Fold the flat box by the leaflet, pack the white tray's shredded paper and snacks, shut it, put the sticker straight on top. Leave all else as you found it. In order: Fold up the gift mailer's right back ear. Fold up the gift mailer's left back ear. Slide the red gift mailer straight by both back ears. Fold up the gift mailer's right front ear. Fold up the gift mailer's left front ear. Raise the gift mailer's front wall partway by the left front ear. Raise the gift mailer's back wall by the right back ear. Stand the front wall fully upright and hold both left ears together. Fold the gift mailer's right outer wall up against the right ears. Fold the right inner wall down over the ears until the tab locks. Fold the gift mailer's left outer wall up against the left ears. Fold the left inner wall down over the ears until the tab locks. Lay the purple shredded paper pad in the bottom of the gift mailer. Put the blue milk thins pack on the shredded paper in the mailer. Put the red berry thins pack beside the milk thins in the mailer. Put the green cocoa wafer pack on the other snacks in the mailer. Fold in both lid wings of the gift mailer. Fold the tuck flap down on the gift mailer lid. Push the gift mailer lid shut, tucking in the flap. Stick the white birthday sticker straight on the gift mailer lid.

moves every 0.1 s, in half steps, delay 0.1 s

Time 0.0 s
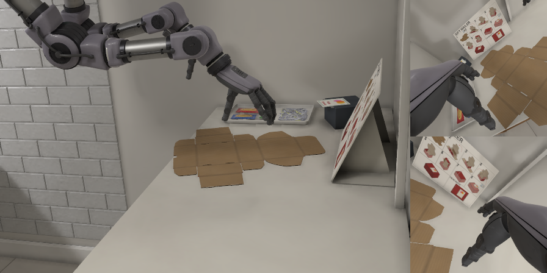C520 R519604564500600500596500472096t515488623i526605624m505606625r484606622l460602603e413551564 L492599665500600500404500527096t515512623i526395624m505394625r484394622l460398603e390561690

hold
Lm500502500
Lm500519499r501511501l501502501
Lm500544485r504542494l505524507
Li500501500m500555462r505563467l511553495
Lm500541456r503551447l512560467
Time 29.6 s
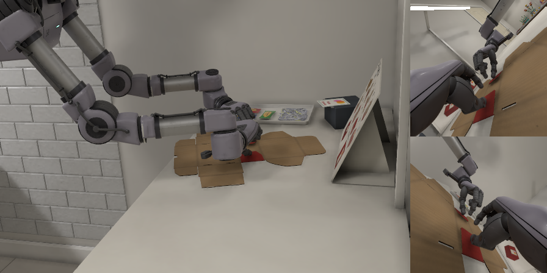C520 R521641611536574557511436576012t515528624i522566625m505544574r489540566l473538560e426599561 L519642634542574447480564574010t515470623i522434626m505457574r489460566l473462560e419600672

Lt500506502
R493502493501500502500 L495492503
R495468474 L497460517t500507502
R498444451 L496438541500502500500t500505501
R505440432t500498500 L496440563t501500500
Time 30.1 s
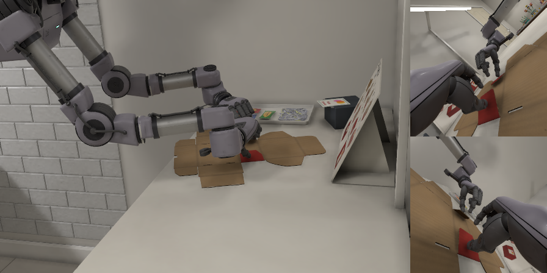C520 R520637607535574557512436576031t516509626i522566625m505544574r489540566l473538560e425600560 L518636636542574447479564574016t515476625i522434626m505457574r489460566l473462560e418600673

R508454440494500502500t499515499 L502456561505502504500t500497500
R509476474481498508500t499519499 L507476529517502511500
R512490504472496512500t499515499 L513490498527502516500
R516494516467496515500 L517494486533504517500
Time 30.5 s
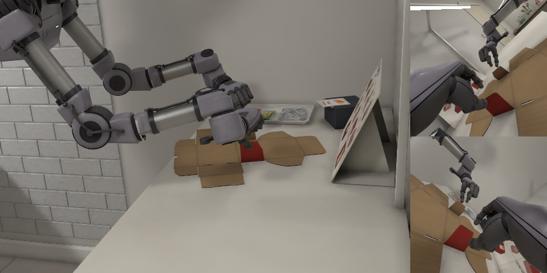C520 R521629598530582548513446583016t515523625i522566625m505544574r489540566l473538560e426599556 L519629645535582455477554581013t515474625i522434626m505457574r489460566l473462560e420599677

R513504513470498513500 L516502487529504514500
R508524509477498508500 L509524492521502513500
R503542505486500504500 L502544496513500508500
R501546502494500502500 L501546497
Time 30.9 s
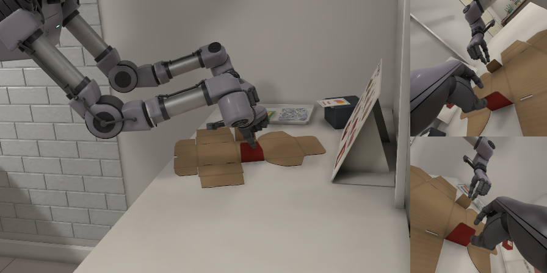C520 R523632600524591535515461591014t515526625i522566625m505544574r489540566l473538560e431596562 L521632644527591468474539588013t515474625i522434626m505457574r489460566l473462560e425596671

R500538500498500501500 L499538498
L500520500
R500504500
hold
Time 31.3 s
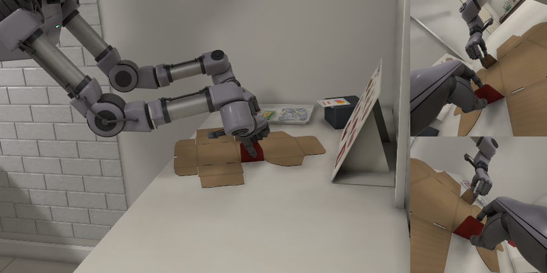C520 R523638600523591533516463591014t515526625i522566625m505544574r489540566l473538560e432595563 L521638644527591469474538589013t515474625i522434626m505457574r489460566l473462560e426595671

hold
Rt501503500i500498500 Lt500495500i499504500
Rt500505500i499496500 Lt500493500i499506500
Rt500505500 Lt500493499i499506499
Rt500505500i500496500 Lt500493499i499506499
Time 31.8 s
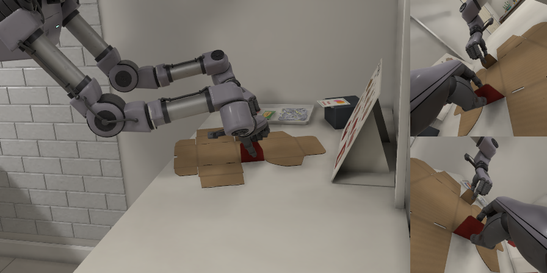C520 R523638600523591533516463591009t515529625i522563625m505544574r489540566l473538560e432595563 L521638644527591469474538589006t515469625i522438626m505457574r489460566l473462560e426595671

Rt500505500i499495500 Lt500494500i499505500
Rt500505500 Lt500496500
Rt500505500i500495500 Lt500495500i499504500
Rt500505500i499495500 Lt500494500i499506500
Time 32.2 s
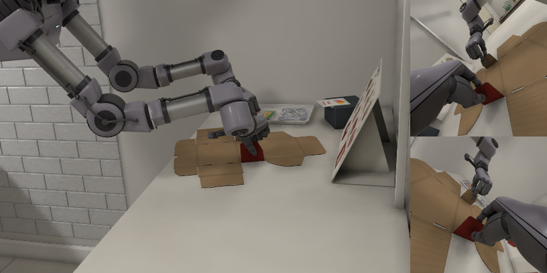C520 R523639600523591533516463591001t515535625i521558626m505544574r489540566l473538560e432595563 L521638644527591469474538589000t515463625i521444626m505457574r489460566l473462560e426596671

Rt500505500i499495500
Rt500505500i499494500 Lt501497499i500502499
Rt501503499i500497499 Lt502493497i500506497m500500498r500500498l500500498
Rt501507497i499493497m500500498r500500498l500500498 Lt502491496i500506496m500500497r500500497
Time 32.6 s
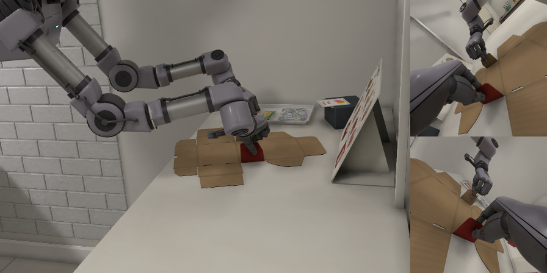C520 R523638600523591533516463591000t515538625i521554626m505544574r489540566l473538560e432595563 L521638644527591469474538589000t514462625i521449626m505456574r489460566l473462559e426595671

Rt501509496m500500497r500500497 Lm500500497l500500497
R500500500t501511497i499493498m500500497l500500497 Li500503498m500500497r500500497
Rm500500497r500500497 Lm500500497r500500497l500500498
Rt502509498m500500497r500500497l500500498 Li499506498m500500497l500500498
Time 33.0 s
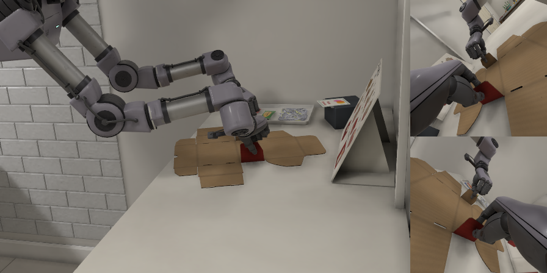C520 R523638600523591533516463591000t514540625i521552626m505544571r489540563l473538557e432595563 L521638644527591469474538589000t515459624i521446626m505456570r489460562l473462556e426596671

Rm500500497l500500498 Lt501494498i499507497m500500497r500500497l500500498
Rm500500497r500500497l500500498 B500500499
Lm500500497r500499498l500499498 B500506491
Rm500500497r500501498l500501498 B500517476
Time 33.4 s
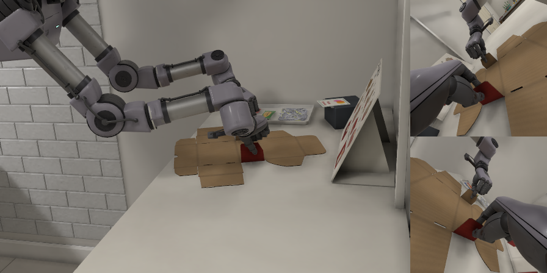C520 R523638599524591533517463591000t515540625i521552626m505544567r489540559l473538555e431595563 L521638643527591469475538589000t514459624i521447625m505456566r489460559l473462554e426596671

B500530459
Lm500499499r500499499l500499499 B500540445
Rm500501499r500501499l500501499 B500546437
B501548434
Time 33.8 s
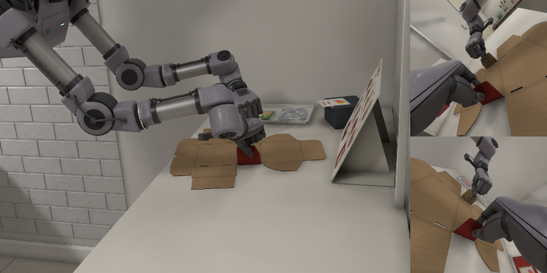C520 R520638593528591530528463589000t515540625i521552626m505544565r488541558l473539553e425595567 L523638637523591466486537592000t514459624i521447625m505456565r488459558l472461553e431595675

B501545437
B500538448
B500528462
B500514480
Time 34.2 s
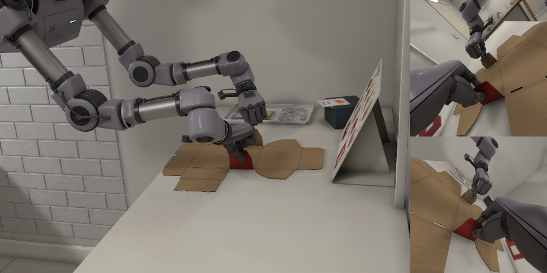C520 R514638586532591525543463582000t515540625i521552626m505545564r488542557l472539553e416596577 L525638629517591463502537593000t514459624i521447625m505455564r488458558l472460553e441595682

hold
hold
hold
hold
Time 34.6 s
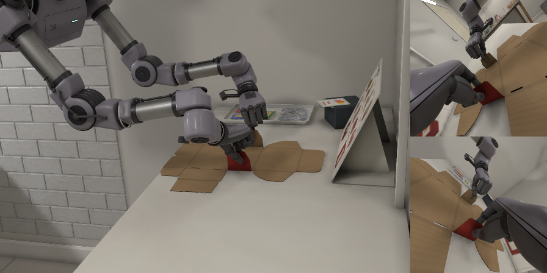C520 R513638584533591524544463582000t515540625i521552626m505545564r488542557l472539552e414595579 L525638627516591462504538593000t514459624i521447625m505455564r488458558l472460553e443595683

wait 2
Rt502508497 Lt502494499
Rt501504499i500497499 Lt501497499i500503499
R501498502t500499500i500501500 Lt500500499i500499500
L500498500t500501500
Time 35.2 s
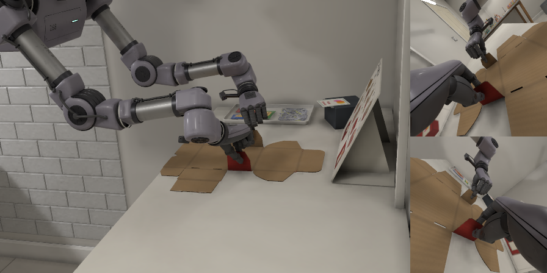C520 R513638585533591524544463582000t514539625i521552626m505545564r488542557l472539552e414595579 L525638627516591462504538593000t514459624i521447625m505455564r488458558l472460553e443596683

R500494500i500501500 L500494500t500501500
R500478500t500499500i500501500 L500480500t500501500i500499500
R500462500i500502500 L500462500t500501500i500498500
R500440500t500495500i500505500m500500501r500500501l500500501 L500440500t500506500i500495500m500500501r500500501l500500501
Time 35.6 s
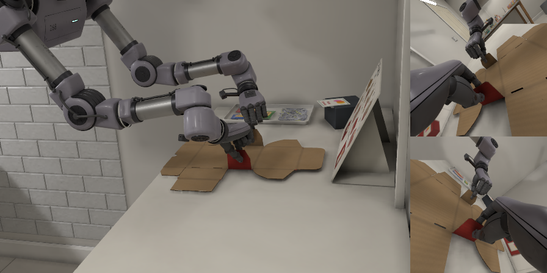C520 R513635585533591524544463581000t514537625i521554626m505545564r488542557l472539552e414596579 L525635627516591462504538592000t514461624i521445625m505455564r488458558l472460553e443596683

R500428500t501493500i501508500m500499505r500499504l500499504 L500428500t501509500i501492500m500501505r500501504l500501503
R500450500t501491500i501510500m500500506r500499505l500499504 L500450500t501510500i501491500m500501507r500501505l500501504
Rt501493500i501508500m500500506r500499505l500499504 Lt501507500i501493500m500501507r500501505l500501504
Rm500500505r500499505l500499503 Lm500500505r500501504l500501504
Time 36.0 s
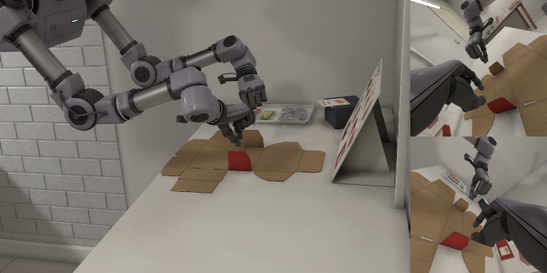C520 R513624585533591524544463582009t515530625i522563626m505544570r489541562l473538556e414596580 L525624627516591462504538593008t515470624i522437625m505457570r489459562l473461556e443596683

hold
Ri500501500l500500502 Lr500500502
Rl500500501 L491502508494500499500
Rm500500501 L468510528481498496500
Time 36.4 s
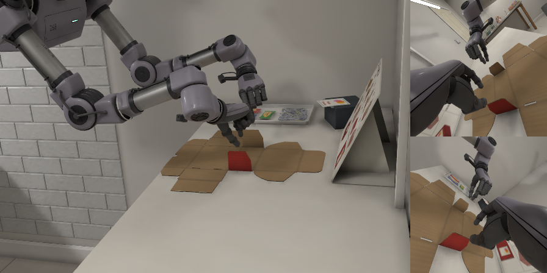C520 R513624585533591524544463582013t515527625i522566626m505544573r489540566l473538559e414596580 L525624627516591462504538593012t515472624i522434625m505457574r489460565l473462559e443596683

L447520547470498494500
L438520551468498492500
R487504494504502495500 L432516545472498494500
R460510483514502486500 L426510533479500497500
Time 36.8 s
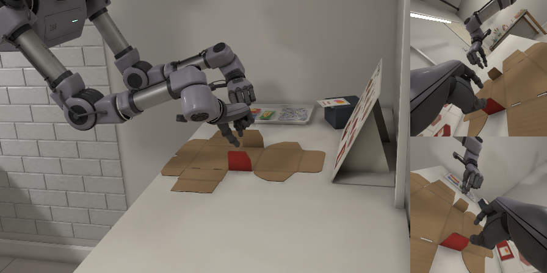C520 R513624585533591524544463581013t515527625i522566626m505544574r489540566l473538559e414595579 L516627635520582447505553585012t515473624i522434625m505456574r489460566l473462559e432603696

R431518476523504480500 L413510522486500497500
R418522478524504479500 L405512505
R417522483519502482500 L408518489496500501500
R416522489514502486500 L419526468496500501500
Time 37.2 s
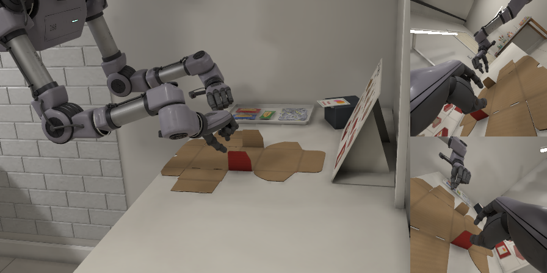C520 R502627582544583534541447575013t515527625i522566626m505544574r489540566l473538559e398603572 L498628639522576439505561579012t515473624i522434625m505456574r489460566l473462559e414608707

R414522497511502491500 L432532459496500501500
R407526504 L443536461
R405530508 L458538473498502501500
R407534509502500499500 L473536484
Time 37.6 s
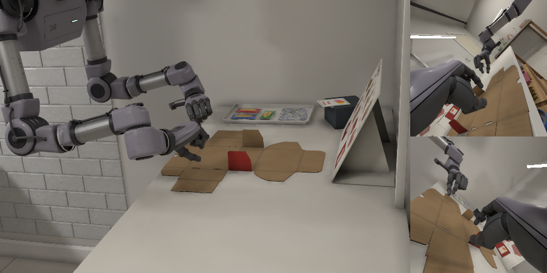C520 R483631581550577540538439570013t515527625i522566626m505544574r489540566l473538559e375607567 L483635632522574437505564577012t515473624i522434625m505456574r489460566l473462559e399611700

R421538507 L482534495
R438540505 L484534498
R462536501 L490528499
R486528500 L497514499
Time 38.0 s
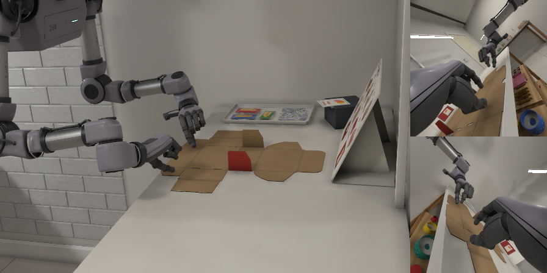C520 R466639583551576540537439570013t515527625i522566626m505544574r489540566l473538559e358606565 L478642630521574436505564577012t515472624i522434625m505456574r489460566l473462559e395611698

R499518503 Lt501505501
R504508509 Lt501507502
R503504515t500498500 Lt501508502
R504504517t500497500 Lt501510503
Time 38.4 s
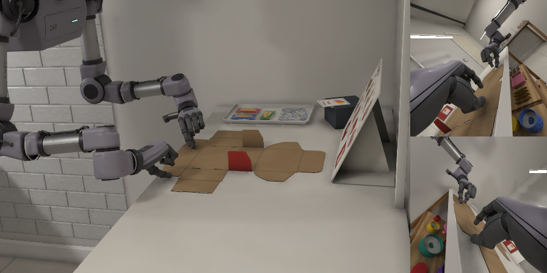C520 R464643583551576540537438569011t515529624i522566626m505544574r489540566l473538559e357607566 L478643630522574436506564577007t514468623i522434625m505456574r489460566l473462559e394611698

R503504515t500496500 Lt502511503
R502502513 Lt502512503
R503504512t501496501 Lt502512503
R503504512 Lt502513502
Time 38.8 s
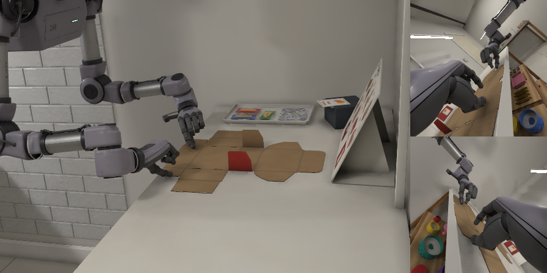C520 R465643586551576540537439570013t513527624i522566626m505544574r489540566l473538559e357607569 L478643630522574436506564577008t515469623i522434625m505456574r489460566l473462559e394611698

R504504509t503498501 Lt502513502
R503504508 Lt502514502
R503500508 Lt502515502
R503496508t504501500
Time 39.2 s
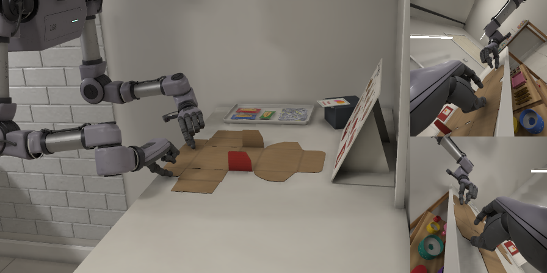C520 R465642586551577539537439570015t513525624i522566626m505544574r489540566l473538559e357608570 L478643630522574436506564577009t515469624i522434625m505456574r489460566l473462559e394611698

R501490509 Lt502516503
R501484509t504504500 Lt502517503
R501480512t504507500
R503476515498498501500t504509499 Lt501518502
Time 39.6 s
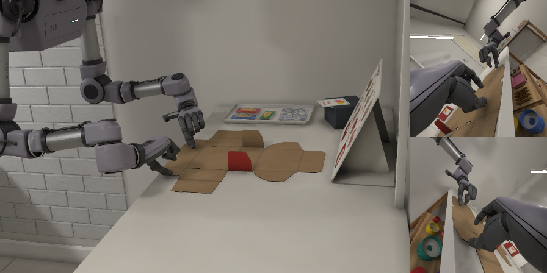C520 R466640587551576540537439570020t514520625i522566626m505544574r489540566l473538559e357608570 L478643630522574436506564576009t516470624i522434625m505456574r489460566l473462559e394611698

R504474521t504511499 Lt501518502
R507472529t504513498 Lt501519502
R508476533t504515498
R509484535t505517497 Lt501519502
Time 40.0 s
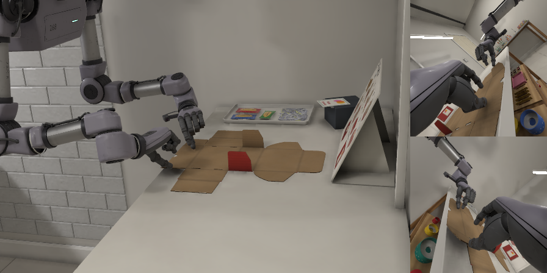C520 R466635589550578538537441571022t513518626i522566626m505544574r489540566l473538559e358608573 L478642629522574436506564576011t515471624i522434625m505456574r489460566l473462559e394611698

R510494537t506518497
R510506541506500498500t507515497
R510516544509500499500 Lt501519501
R509520542509500496500t502498501
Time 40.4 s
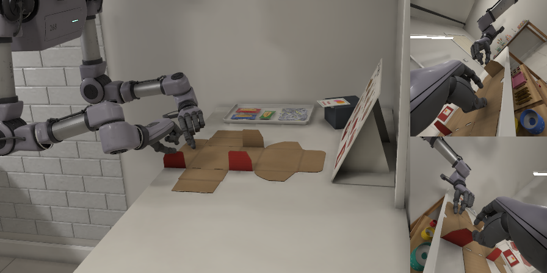C520 R468632596550577539537440571003t517537622i522566626m505544574r489540566l473538559e360610580 L478642630522574436506564577010t516471624i522434625m505456574r489460566l473462559e394611698

R509524539507500496500t500496501 Lt501521501
R507528536t499494501 Lt501521502
R507532529t498493501 Lt501521502
R503536519t498493502
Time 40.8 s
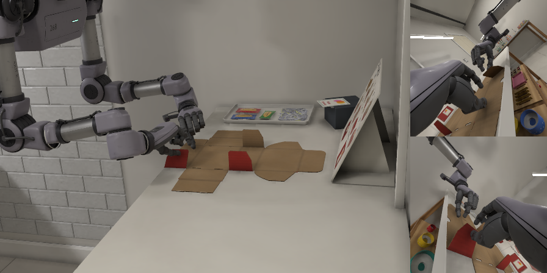C520 R471638605552574543536436568007t518533623i522566626m505544574r489540566l473538559e363611591 L478642629522574436506564576011t515472624i522434625m505456574r489460566l473462559e394611698

R501532512t498494502 Lt501522502
Rt498494501
hold
R498508504501500502500t499490502 Lt501522502
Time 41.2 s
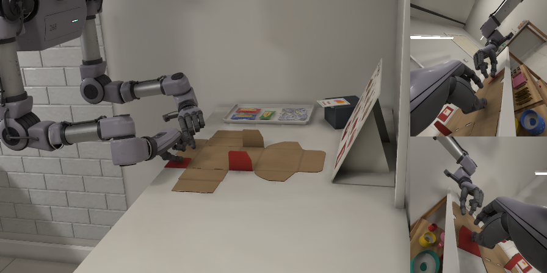C520 R471642607552574542536436568007t516533623i522566626m505544574r489540566l473538559e363611592 L478642629522574436506564576012t515472624i522434625m505456574r489460566l473462559e394611698

Rt499489502
Rt499487503 L496504505
R498510501500498500500t499486503 L496486508501498502500
R498512501t498485503 L500476529
Rt498483503 L514482568503498501500t500514500
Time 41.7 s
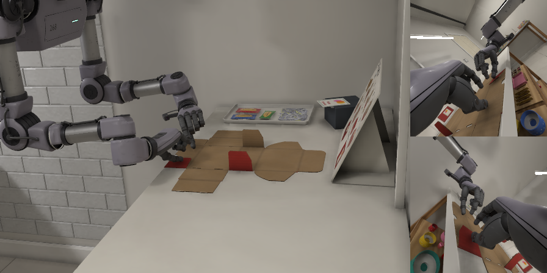C520 R471642607552574543535436568006t516534623i522566626m505544574r489540566l473538559e364611591 L477640630522574436505564577023t516484626i522434625m505456574r489460566l473462559e394611700

Rt498481503 L525492592504500499500t499505500
Rt498479503 L525498592t499496500
Rt498478503 L521504575502500499500t499485499
Rt498477503 L514512550t500483498
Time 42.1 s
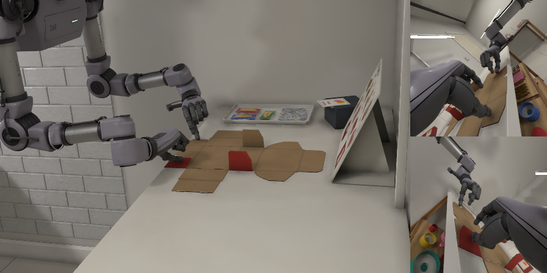C520 R471642607552574543535435568007t515533623i522566626m505544574r489540566l473538559e364611591 L482638647522576438505562578029t515490626i522434625m505456574r489460566l473462559e399608720

Rt499476503 L509520532t500487498
Rt499475503 L505522518t500493499
Rt498474503 L501520509
Rt498473503 L497512495
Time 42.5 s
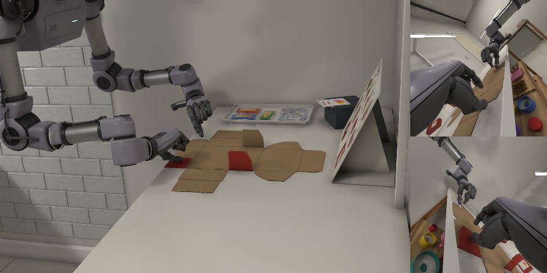C520 R471642607552574543535435568008t516532623i522566626m505544574r489540566l473538559e364611591 L484642654522576438505562578014t515475624i522434625m505456574r489460566l473462559e401607724

R497514499t498473502 L496504486
Rt498472502 L493502483
Rt498471502 L494502484503500501500t501503501
Rt498470502 L494502484
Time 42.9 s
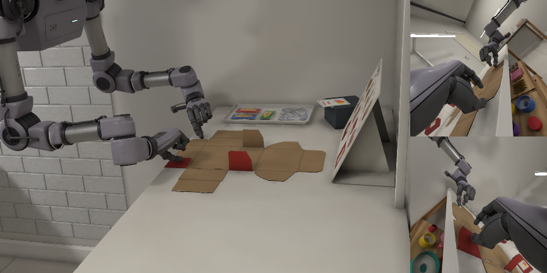C520 R471641607552574543535435568009t516531624i522566626m505544574r489540566l473538559e364611591 L483643652523576439505562578011t514472624i522434625m505456574r489460566l473462559e400607721

Rt498470501 L496504486
Rt498470501 L495504489
hold
Rt498469501 L496504491t503499500
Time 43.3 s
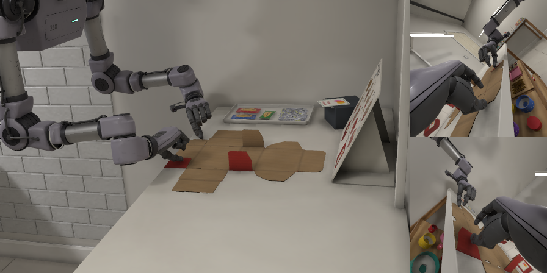C520 R471641607552574543535435568011t515530624i522566626m505544574r489540566l473538559e364611591 L483642651523577440505561579014t513475624i522434625m505456574r489460566l473462559e399608720

L496500491
Rt498468500 L496494491t504498500
Rt497468500 L496488491
Rt497467500 L496482491t505495500
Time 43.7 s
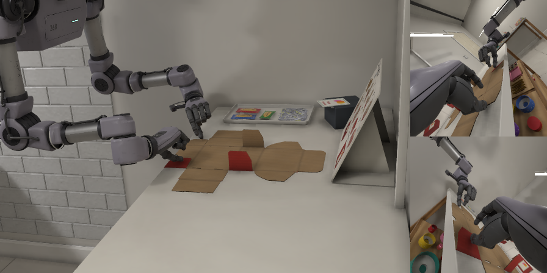C520 R471641607552573543535435568011t516530624i522566626m505544574r489540566l473538559e364611592 L483642650523577440505560579017t513478625i522434625m505456574r489460566l473462559e399608720

L495480489t505493499
L493478483500500500500t505491499
L492476477501500502500t505489499
L490474471t505487498
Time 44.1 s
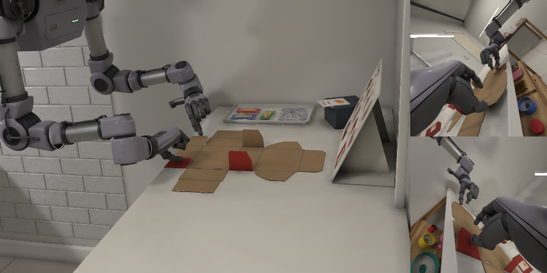C520 R471641607552573543535435568013t514527624i522566626m505544574r489540566l473538559e364611591 L483637649523577441505560580020t514480625i522434625m505456574r489460566l473462559e398608718

L491476468t505486498
Rt500471501 L491482468t505485497
Rt501472501 L488492464496500501500t505484497
Rt502473501 L487504458494500502500t506485497
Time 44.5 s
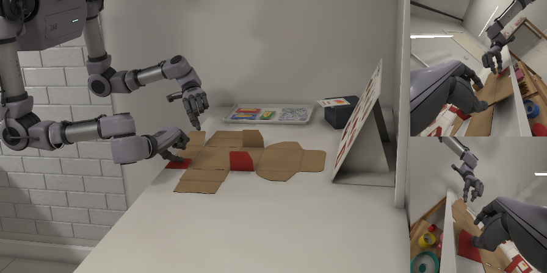C520 R471641607552574543535436568015t512526624i522566626m505544574r489540566l473538559e364611591 L481632645523578442505559581017t514478625i522434625m505456574r489460566l473462559e397609714

Rt503474501 L486520454492500503500
Rt503473501 L486526457489500502500t503505502
L483532461491500501500t501513505
Rt502473501 L483538468t499519506
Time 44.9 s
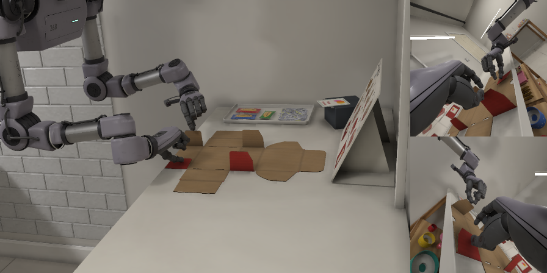C520 R472641607552574543535436568013t514527624i522566626m505544574r489540566l473538559e364611592 L479634635522574437505564577000t519455619i522434625m505456574r489460566l473462559e394611703

R492504496 L489534473t498515504
R489468481t503474502 L495534482t498511502
R482444459 L495530489t498508501
R478440435t502491500 L496516493t498506501
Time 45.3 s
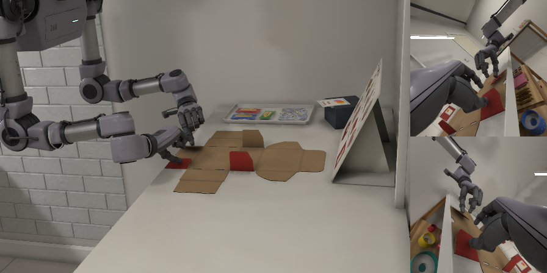C520 R471638605552574543535436568028t516512625i522566626m505544574r489540566l473538559e363611590 L478641631522574437504564576012t518473625i522434625m505456574r489460566l473462559e393611699

R498448425495500503500t499516500 Lt498508501
R536452431482500509500t498522499 L498508497t499510502
R555460449476500511500t498520499
R537478476486500507500t499511499 Lt500510502
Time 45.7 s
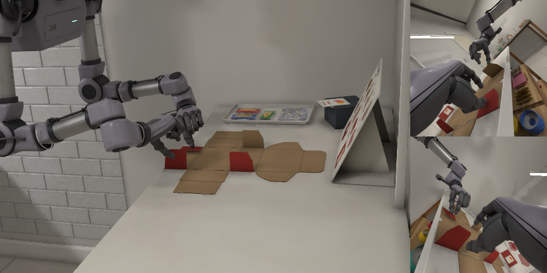C520 R473626590548580537538443573021t515519625i522566626m505544574r489540566l473538559e368609574 L477642630522574437504564576010t515470624i522434625m505456574r489460566l473462559e393611698

R507496493 Lt499511502
Lt498512502
hold
Lt500513502
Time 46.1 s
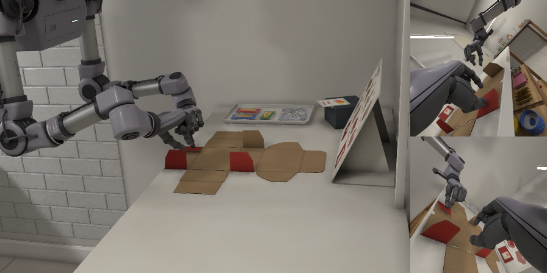C520 R475624588546582534539447575014t515526625i522566626m505544574r489540566l473538559e370609574 L477642630522574436504564576010t514470624i522434625m505456574r489460566l473462559e393611698

hold
Lt500514502
L500494507
L506462523t500515502
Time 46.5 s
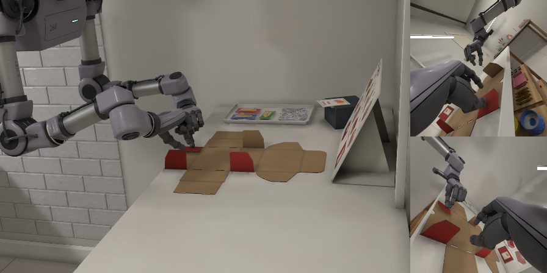C520 R476624588547582534539447575014t515527625i522566626m505544574r489540566l473538559e370609574 L477641630522574436504564576011t515471624i522434625m505456574r489460566l473462559e393611698

L510440544
L518440563t500498500
L517458561t500491499
L509480532t500490498
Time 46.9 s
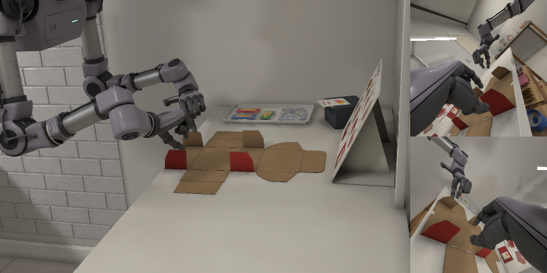C520 R475624588547582534539447575014t515527625i522566626m505544574r489540566l473538559e370609574 L480631640522574437504564577022t515482626i522434625m505456574r489460566l473462559e395610708

Lt500493499
L499500496
L500500500
hold
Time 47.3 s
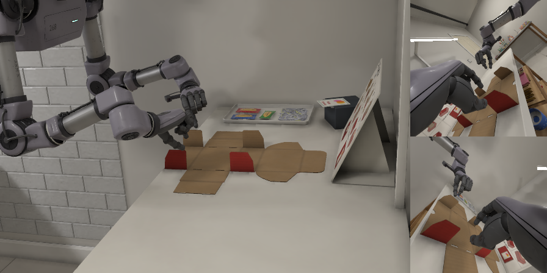C520 R475624587547582534539447575014t515527625i522566626m505544574r489540566l473538559e370609574 L480629642522574436504564576013t515474625i522434625m505456574r489460566l473462559e397609714

hold
R507504488489494509500t500499500i500501500 L499496498508500497500
R513506477480486520500t500496500i500504500 L496490498516498494500
R522506471475484524500t500492500i501508500 L498484497518496495500
